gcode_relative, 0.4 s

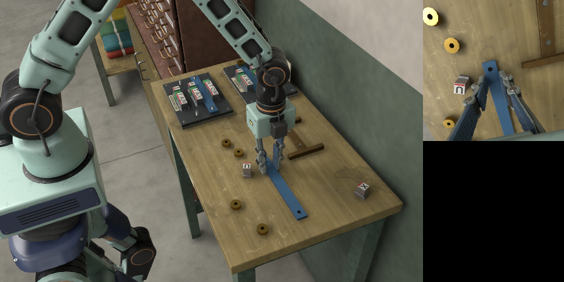R 494 -71 882, -1 0 -100, 100 1 -1, 25. Base. Camera 182 -706 1622, 19 71 -68, 94 -34 -9

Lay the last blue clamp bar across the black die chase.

G91 G1 X-0.6 Y2.0 Z41.7 A0.0 B0.0 C0.0 S16.8
